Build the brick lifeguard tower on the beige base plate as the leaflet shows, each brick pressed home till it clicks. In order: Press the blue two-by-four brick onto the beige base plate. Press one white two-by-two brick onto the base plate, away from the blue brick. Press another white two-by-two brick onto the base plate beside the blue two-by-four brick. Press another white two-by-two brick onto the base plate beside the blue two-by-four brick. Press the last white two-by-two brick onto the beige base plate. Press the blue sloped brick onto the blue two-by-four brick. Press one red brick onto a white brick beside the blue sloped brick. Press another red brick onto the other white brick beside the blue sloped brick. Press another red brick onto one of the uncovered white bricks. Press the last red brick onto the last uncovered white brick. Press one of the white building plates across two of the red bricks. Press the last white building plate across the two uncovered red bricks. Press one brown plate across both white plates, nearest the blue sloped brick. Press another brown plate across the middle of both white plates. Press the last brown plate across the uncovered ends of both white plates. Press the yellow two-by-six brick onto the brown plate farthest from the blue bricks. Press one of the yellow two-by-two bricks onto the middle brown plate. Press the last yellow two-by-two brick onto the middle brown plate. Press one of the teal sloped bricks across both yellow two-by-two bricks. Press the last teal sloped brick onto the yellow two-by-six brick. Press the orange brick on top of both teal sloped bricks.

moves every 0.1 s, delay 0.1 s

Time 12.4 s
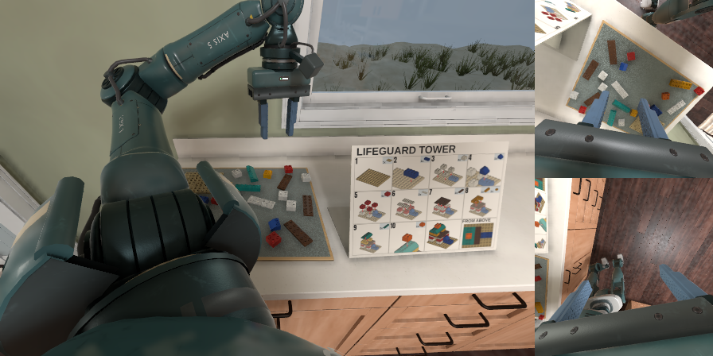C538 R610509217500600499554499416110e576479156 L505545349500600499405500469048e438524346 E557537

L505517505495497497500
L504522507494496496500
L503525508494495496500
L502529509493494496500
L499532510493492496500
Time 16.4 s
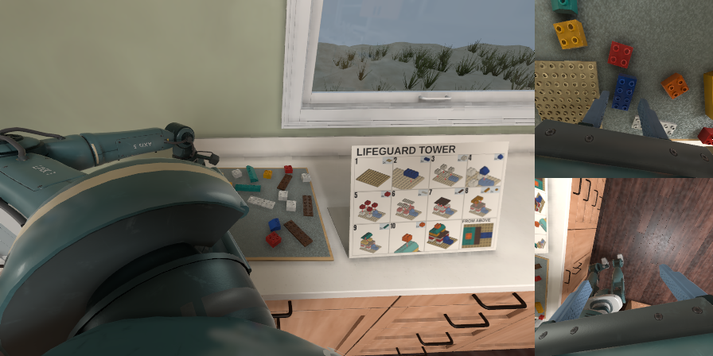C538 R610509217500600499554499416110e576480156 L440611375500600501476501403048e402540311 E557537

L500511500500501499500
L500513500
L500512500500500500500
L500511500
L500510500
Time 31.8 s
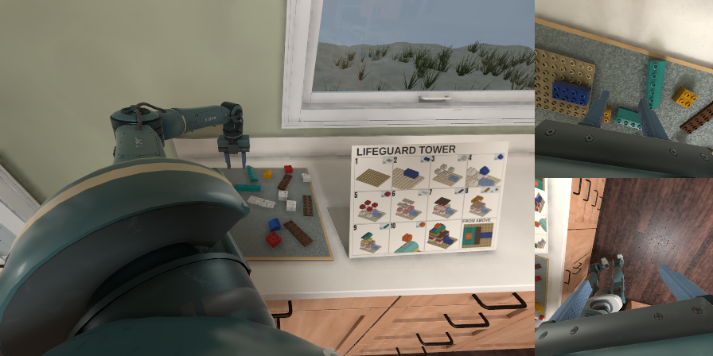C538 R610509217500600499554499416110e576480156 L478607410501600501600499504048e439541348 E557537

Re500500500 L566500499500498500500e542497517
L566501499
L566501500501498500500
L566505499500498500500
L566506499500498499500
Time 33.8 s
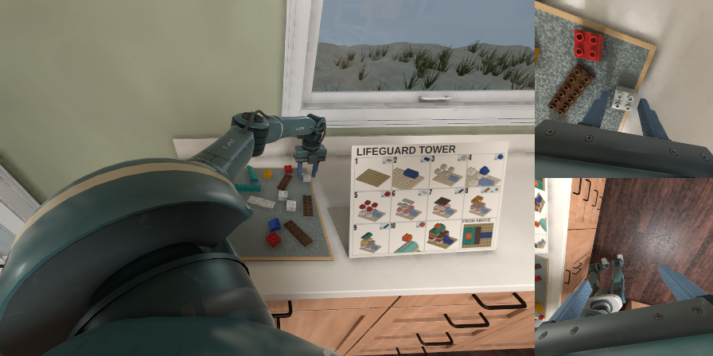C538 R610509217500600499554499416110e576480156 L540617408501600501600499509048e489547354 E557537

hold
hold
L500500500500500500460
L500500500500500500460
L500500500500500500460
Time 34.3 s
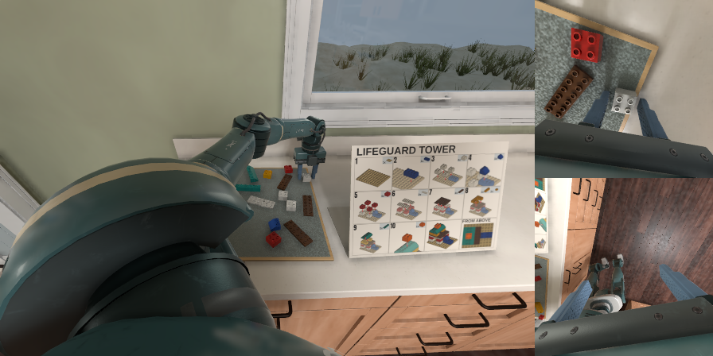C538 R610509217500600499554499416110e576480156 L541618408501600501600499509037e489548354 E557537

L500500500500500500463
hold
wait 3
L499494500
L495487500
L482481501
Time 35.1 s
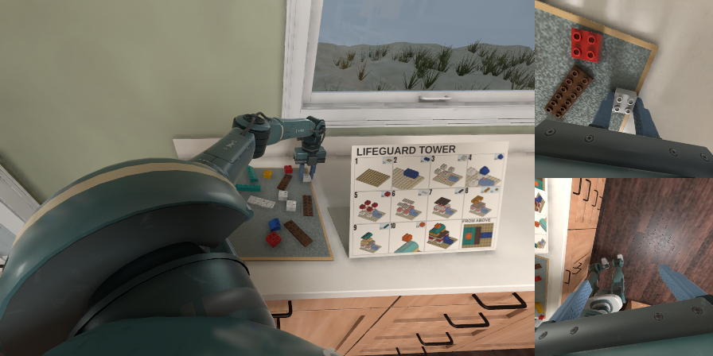C538 R610509217500600499554499416110e576479156 L540617408501600501600499509031e488546354 E557537

L466480501499501500500
L450487501499502500500
L440495501
L435499502500502500500
L435499502500502500500
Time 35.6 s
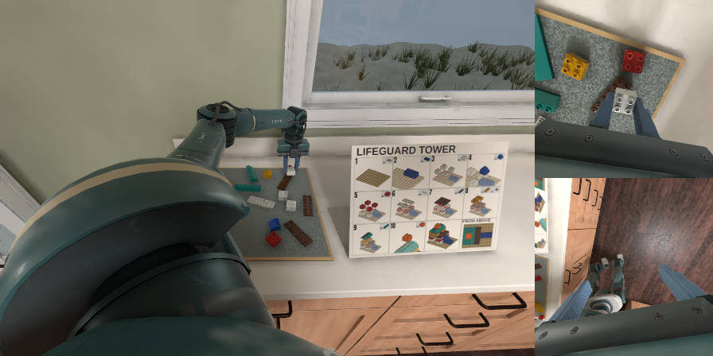C538 R610509217500600499554500416110e576480156 L521610408501600501600499507031e468542356 E557537

L435499501499502500500
L434500501499502501500
L435500502500502501500
L434500502500502500500
L435500501500502500500
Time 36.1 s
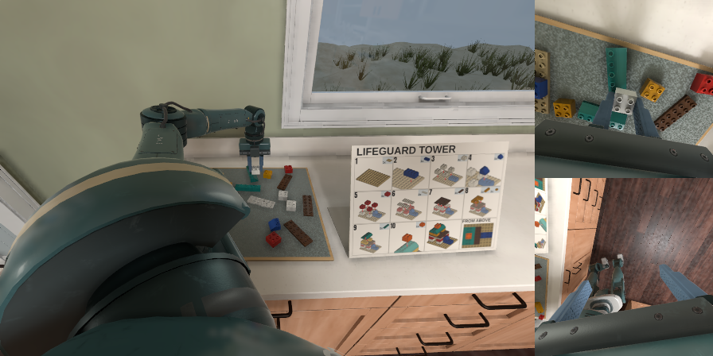C538 R610509217500600499554500416110e576480156 L486610410501600501600499503031e442542349 E557537

L435500501500502500500
L435500502500502500500
Re500500500 L435500502500502500500e478502485
L439499502500502501500
L448500501
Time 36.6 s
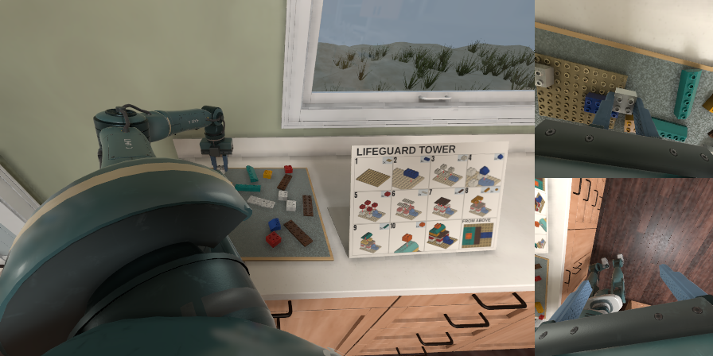C538 R610509217500600499554500416110e576480156 L448610411501600501600499499031e425541339 E557537

L463500500500501501500
L480500500
L493500501
hold
hold
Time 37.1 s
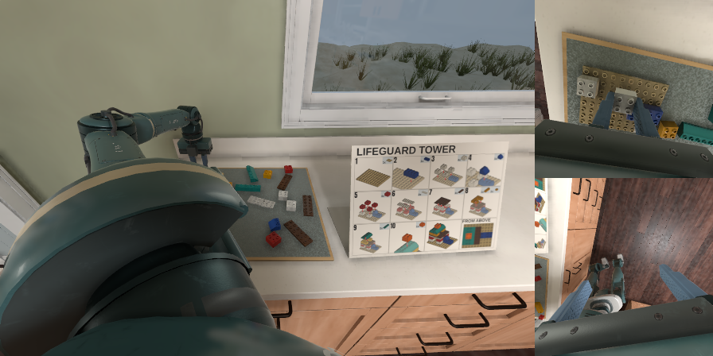C538 R610509217500600499554499416110e576480156 L435610411500600501600500497031e423541338 E557537

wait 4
L501500500
hold
hold
hold
L499505500
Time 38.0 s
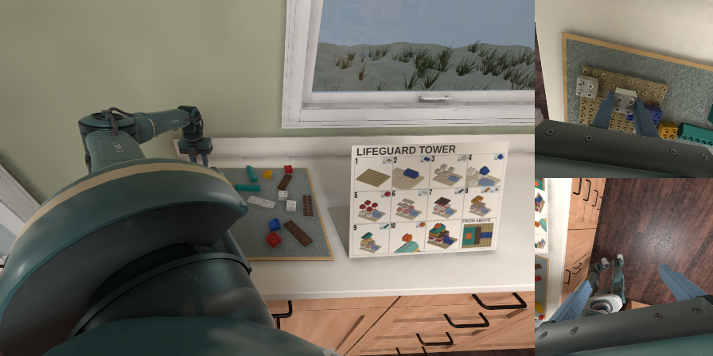C538 R610509217500600499554499416110e576480156 L435610411500600501600500497031e423541338 E557537

L499510499
L499513499
L500512500
L500509500
L500505499
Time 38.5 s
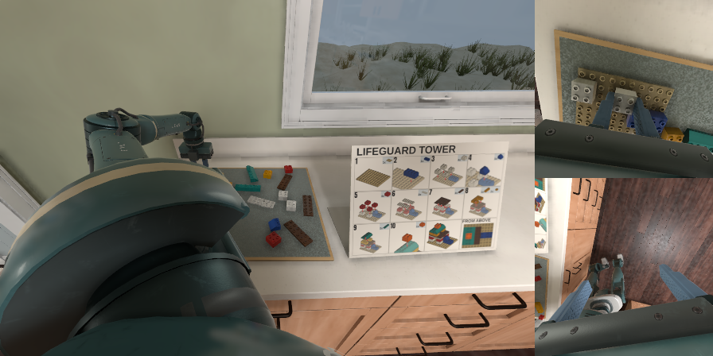C538 R610509217500600499554499416110e576480156 L435615411500600501600500497031e424541339 E557537

L501502498
L501501498
L501500501
L500500503
L499500501
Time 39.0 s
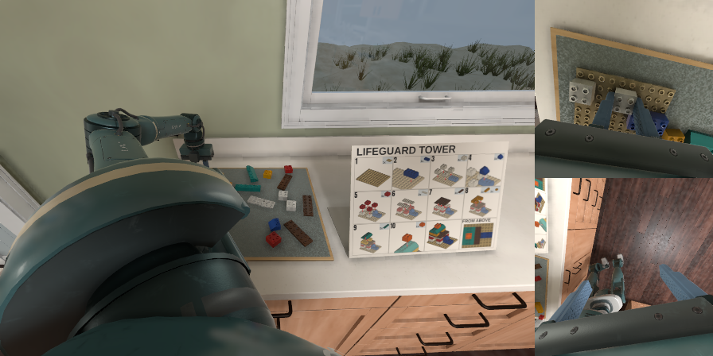C538 R610509217500600499554499416110e576480156 L435616411500600501600500497031e424541339 E557537

L498501498
L498505498
L499509499
L499510500
hold
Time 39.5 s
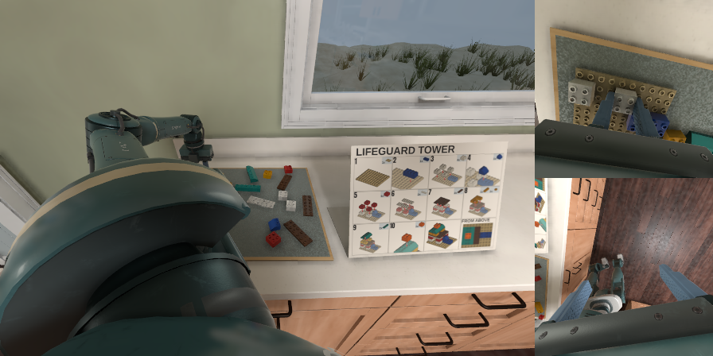C538 R610509217500600500554500416110e576480156 L435617412500600502600500498031e424541339 E557537

hold
hold
L500503500
L501500500
L501499500
L501499500500500500510
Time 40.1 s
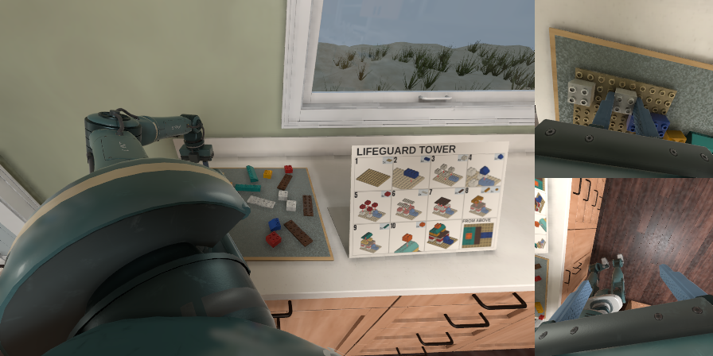C538 R610509217500600499554499416110e576480156 L435617411500600501600500497031e424541338 E557537

L501499500500500500500
L500500500
hold
hold
hold
L500494500
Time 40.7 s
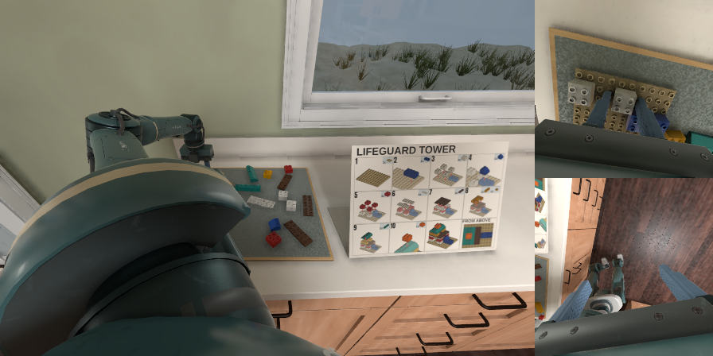C538 R610509217500600499554499416110e576479156 L435617411500600501600500497041e424541339 E557537

L500488500
L501484500
L504484499500500500507
L513489495e496502496
L526496490500501500500e496503496
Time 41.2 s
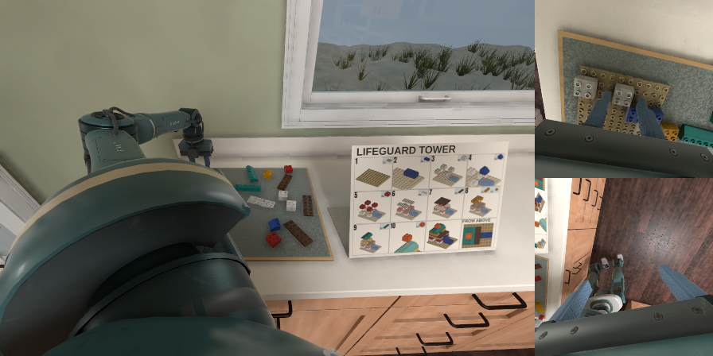C538 R610509217500600499554499416110e576480156 L436610411500600501600500498048e422541337 E557537

L541500485500502500500e497502497
L552501481500502500500
L558501479500502500500
L559500479499502500500
L559500478499502499500
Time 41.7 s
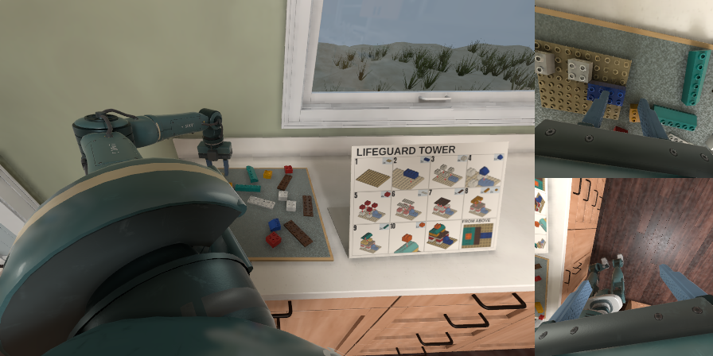C538 R610509217500600499554499416110e576480156 L458610403500600502600500495048e422541337 E557537

L559500478500502499500
L559500479500502500500
L559501479500502500500
L560501478499502500500
L558501479500502499500
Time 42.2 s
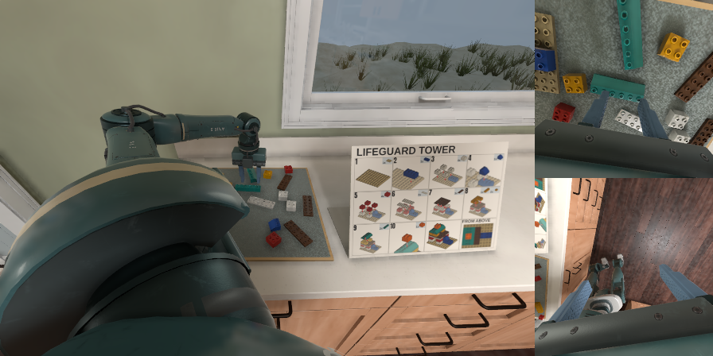C538 R610509217500600499554499416110e576480156 L492610390500600501600500491048e434541345 E557537

L553501481500502499500
L546501483500502500500
L532501488
L517501494
L506500498
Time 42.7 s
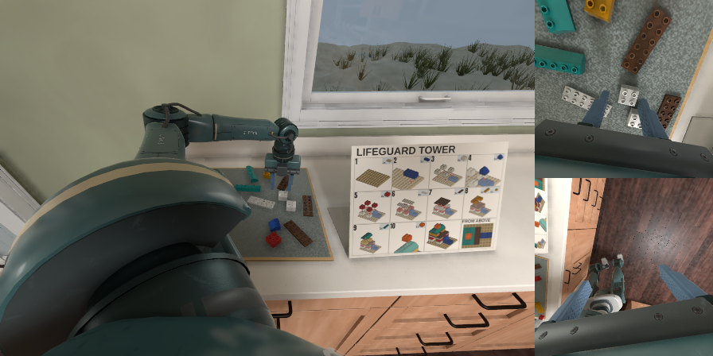C538 R610509217500600499554499416110e576480156 L514611381500600501599500488048e446542351 E557537

hold
hold
hold
L499506500
L498512499
L498514499499501500500
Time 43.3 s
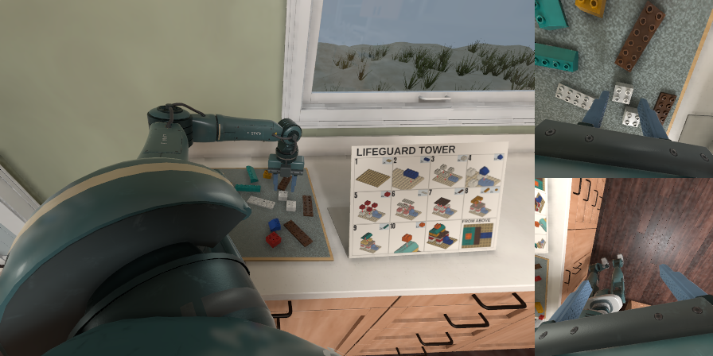C538 R610509217500600499554499416110e576480156 L516612381501600501599500488048e447542351 E557537

L499513500
L500511500
L500509500
L500505500
L501502500
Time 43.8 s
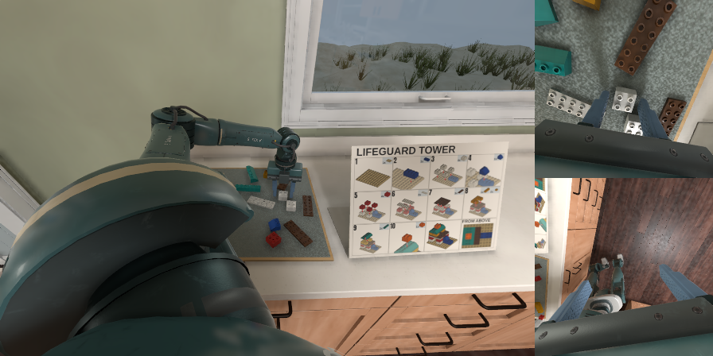C538 R610509217500600499554499416110e576480156 L515618381500600500599500487048e448543352 E557537

hold
L500500500500500500460
L500500500500500500460
L500500500500500500460
L500500500500500500467
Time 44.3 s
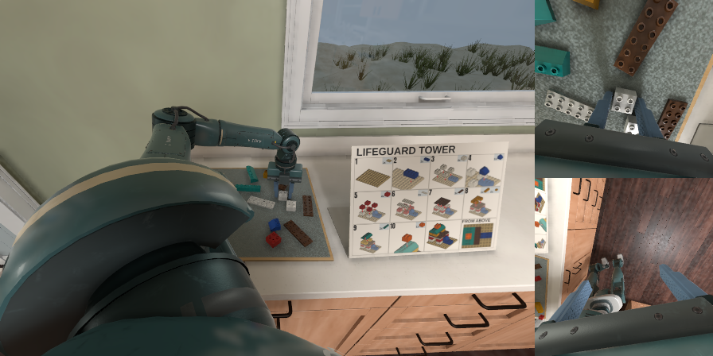C538 R610509217500600499554499416110e576480156 L515618381501600500599499487034e448543352 E557537

hold
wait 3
L495496501
L488491502500499500500
L472484504
L456480507500498500500
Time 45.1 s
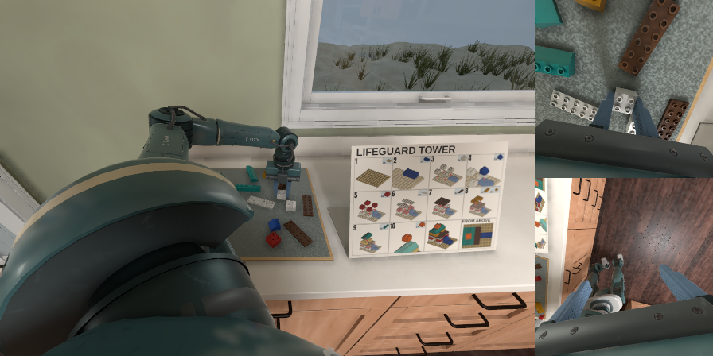C538 R610509217500600499554499416110e576480156 L512616381501600500599499488031e443542350 E557537

L443484509
L438491510500498500500e458498475
Re499502502 L436497510500498500500e462501474
L436499511500498500500e467502474
Re499499500 L436500511500498500500e471500475
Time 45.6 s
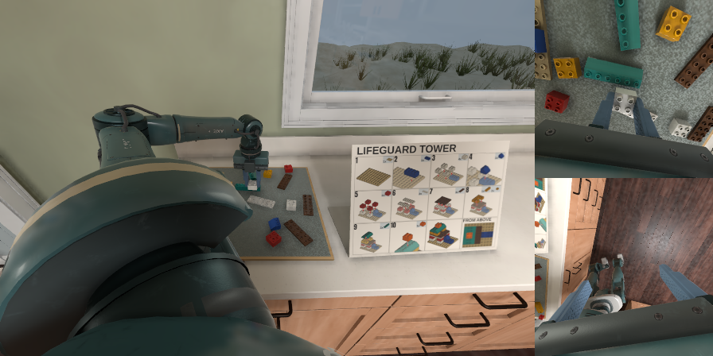C538 R610508217500600499554500416110e576479156 L485609386501600501600499491031e426540340 E557537

L435501510500497501500e475499476
Re500498500 L436500511e479500478
L437500511500498500500e484502481
L442500510500498500500
L448500508500498500500
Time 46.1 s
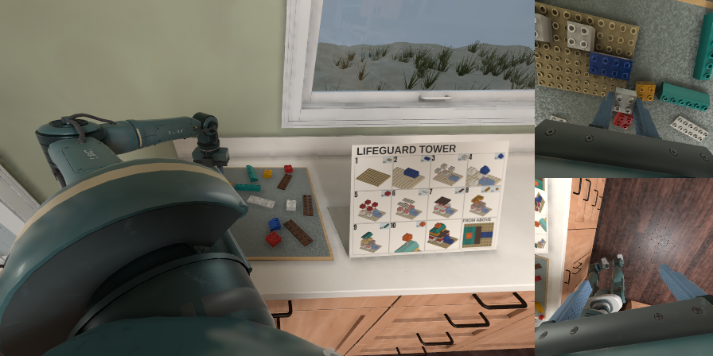C538 R610509217500600499554499416110e575479156 L448610393501600501600499495031e412541326 E557537

L464500505
L481499503
L493500502500499501500
hold
L501500500
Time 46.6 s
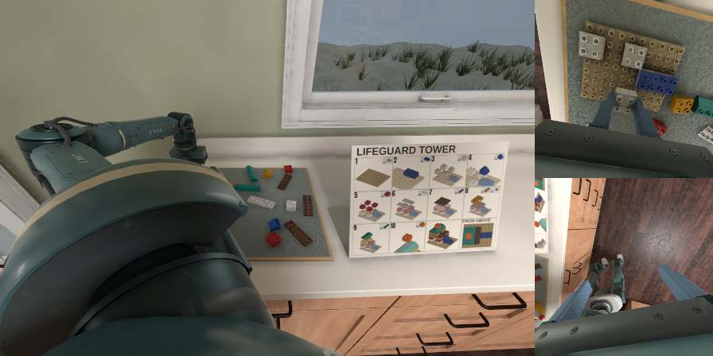C538 R610509217500600499554500416110e575479156 L434610395501600500600499497031e410541324 E557537

hold
L500500500
L500505500
L500510499
L500512500
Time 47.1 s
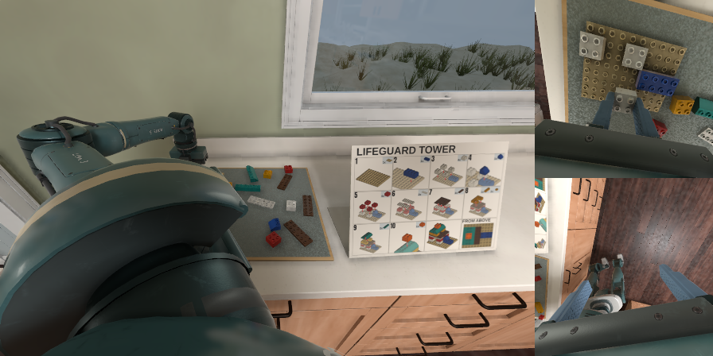C538 R610509217500600499554499416110e575479156 L434612395501600500600499497031e411541325 E557537

L500512500
L500509500
L500506500
L502502501
L502501502
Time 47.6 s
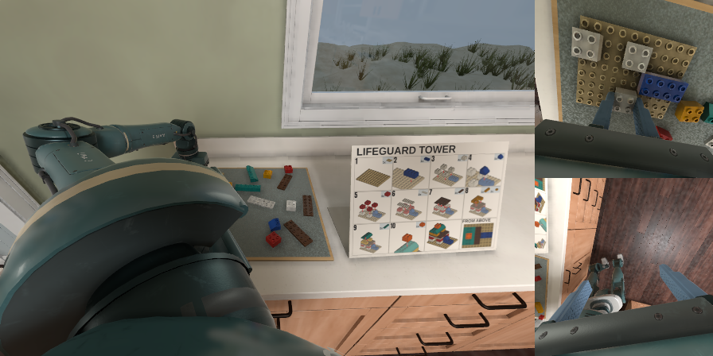C538 R610509217500600499554499416110e575479156 L434616395501600500600499498031e411541325 E557537

L500501502
L498501500
L499500498
L501501497
L501505499e500504499
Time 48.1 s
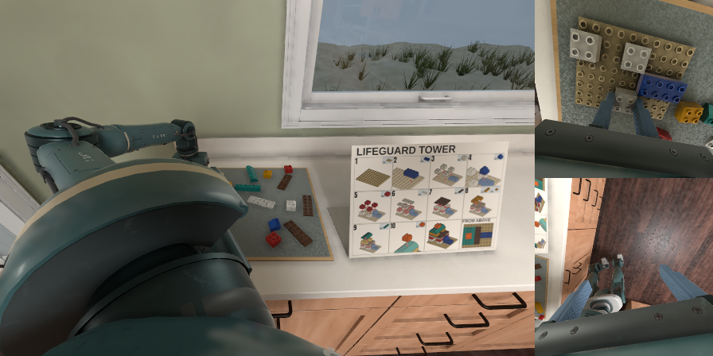C538 R610509217500600499554499416110e575479156 L434616395501600501600499497031e411541325 E557537

L500510501
L499510501
hold
hold
L499503500
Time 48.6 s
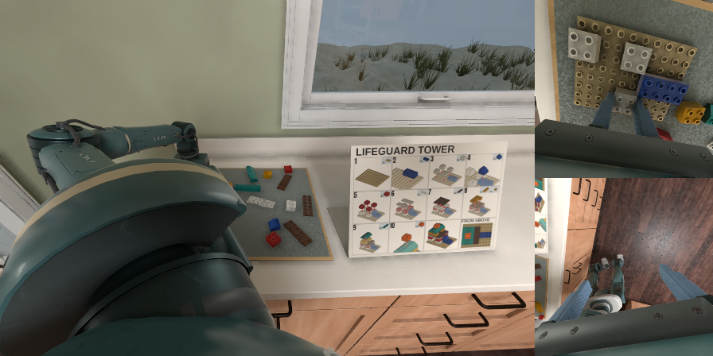C538 R610509217500600500554500416110e575479156 L435617395501600501600499498031e411542326 E557537

L500500500
L500499500
L500499500500500500510
hold
L500500500
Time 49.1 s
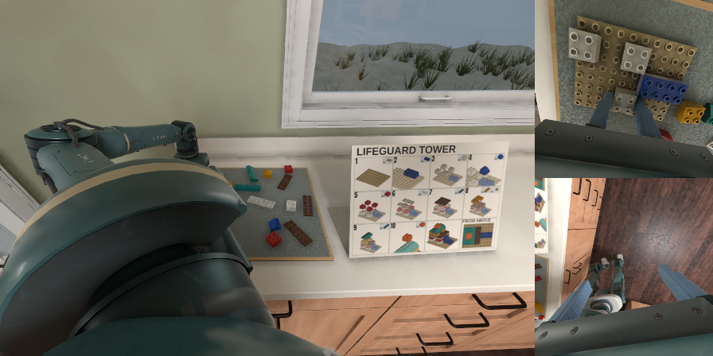C538 R610509217500600499554499416110e575479156 L435617395501600501600499498040e411542325 E557537

hold
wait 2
L500494500
L500487500
L502479499
L505475498500501500507
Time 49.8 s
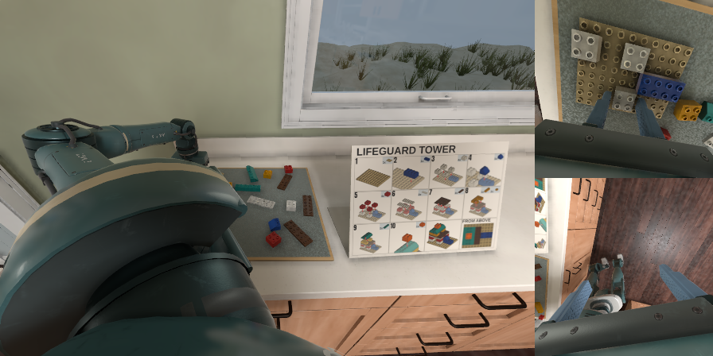C538 R610509217500600499554499416110e575479156 L435613394501600501600499498041e410541324 E557537

L518482495
L532493491500501500500e502500503
L548499487500502500500e506503506
L557500484500502500500e508502511
L561501481500502500500e513500516
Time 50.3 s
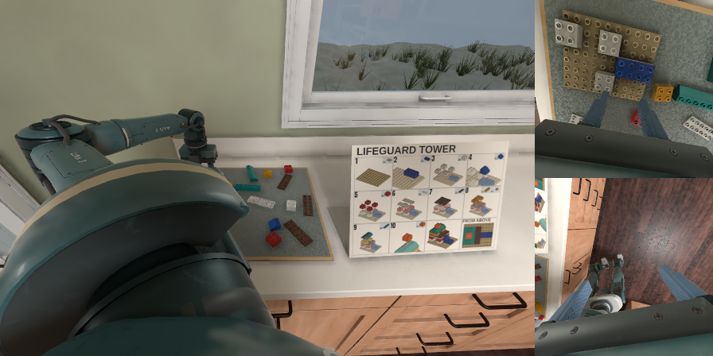C538 R610509217500600499554499416110e575479156 L450607390501600501600499495048e412540326 E557537

L561501481500502500500e516500519
L562500481499503500500e520501522
L562500482499503500500
L562501482500503500500
L562503482
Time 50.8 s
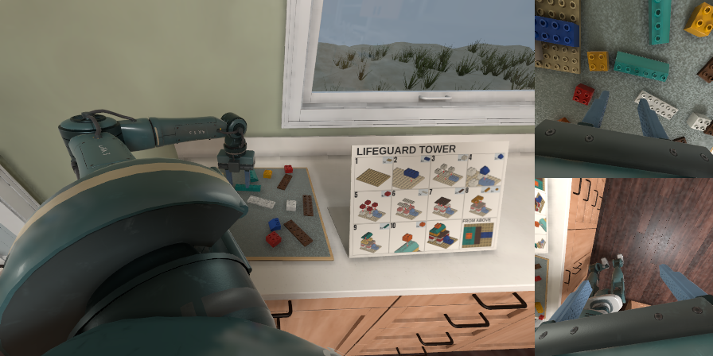C538 R610509217500600499554499416110e575479156 L480607381500600501600500491048e420540335 E557537

L562504481500502499500
L561506482500503499500
L557507483
L550506485500502500500
L534504490
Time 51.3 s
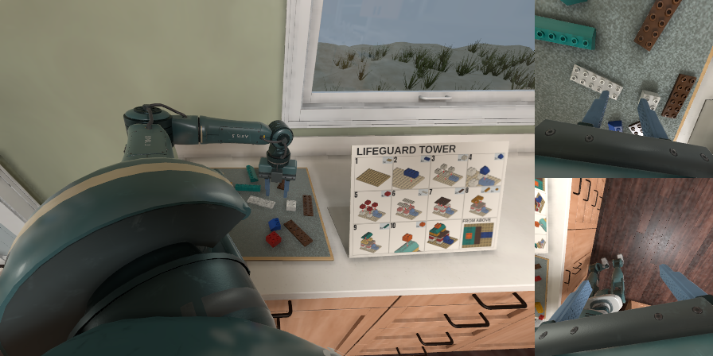C538 R610509217500600499554499416110e575479156 L514610370500600501599500487048e444542350 E557537

L518502495
L507501498e505497503
hold
hold
hold
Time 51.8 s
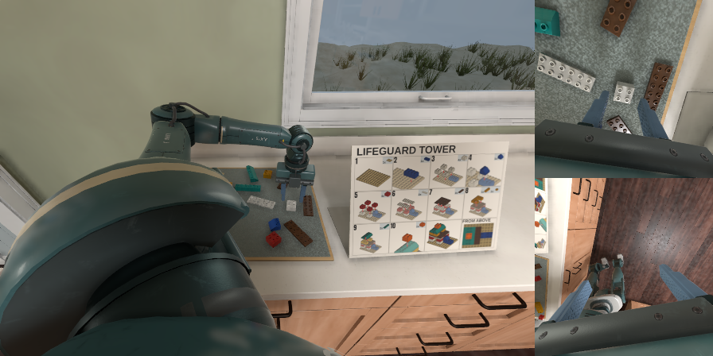C538 R610509217500600499554499416110e575479156 L522611368501600501599500486048e449542352 E557537

hold
hold
L500506500
L500512500
L500514500
L500512500
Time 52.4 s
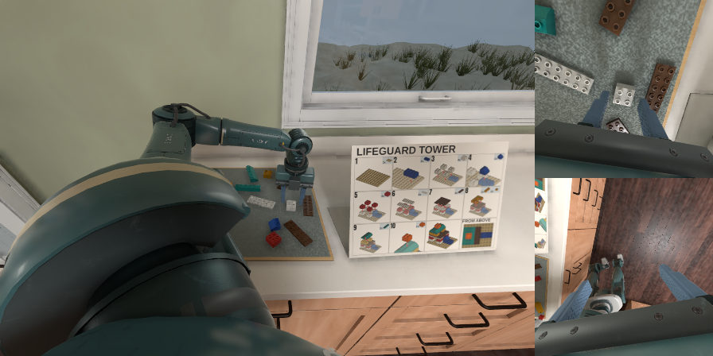C538 R610509217500600499554499416110e575479156 L521614368500600501599500486048e449542352 E557537

L499511500
L499509501
L500506501
hold
hold
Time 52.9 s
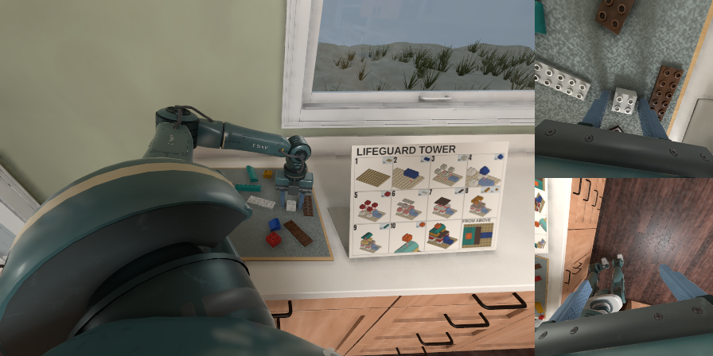C538 R610509217500600499554499416110e575479156 L521618368500600501599500486048e450543352 E557537

L500500499500500499460
L500500499500500499460
L499500500500500500460
L500500501500500500463
hold
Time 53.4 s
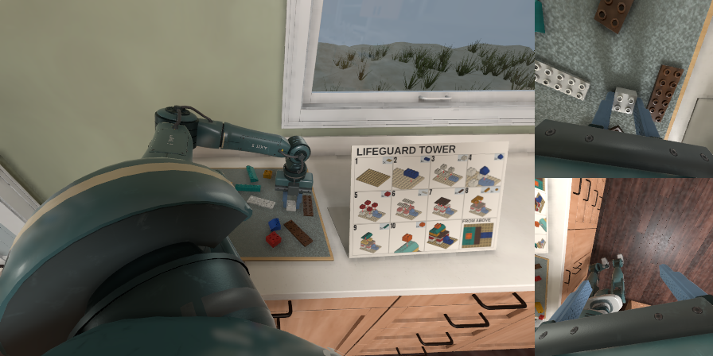C538 R610509217500600499554499416110e575479156 L521618368501600501599499486031e450543352 E557537

L500500500
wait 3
L499494500
L496488501
L485480504
L471476508
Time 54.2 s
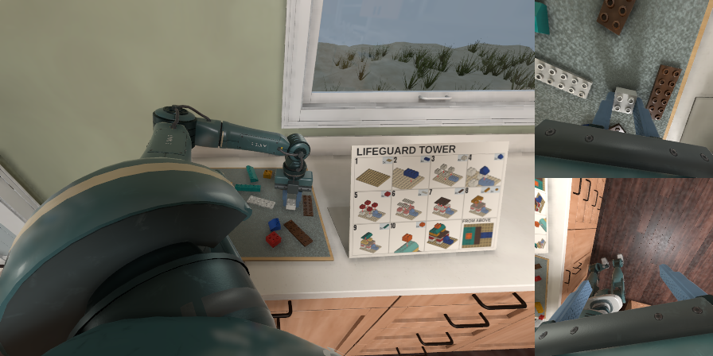C538 R610509217500600499554499416110e575479156 L520615368501600501599499486031e446542351 E557537

L456482512499499500500
L445493514499498501500
L440499515500498501500
L439500516500498500500
L439500516500498500500e465499473
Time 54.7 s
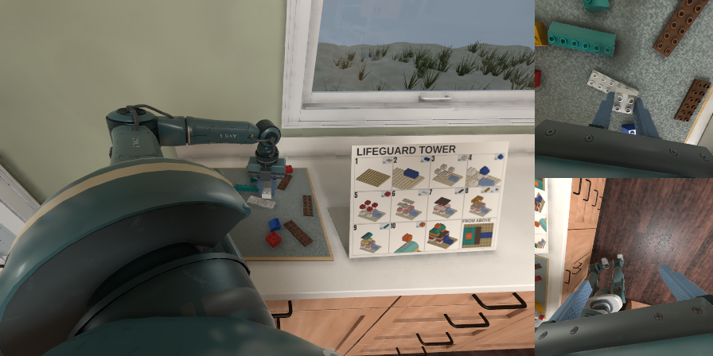C538 R610509217500600499554500416110e575479156 L497609374501600500599499488031e430541343 E557537

Re500501501 L439500516500498501500e469502473
L439500516500498501500
L439500516500498500500
L439500516500498500500
L439499516501498500500e484500481
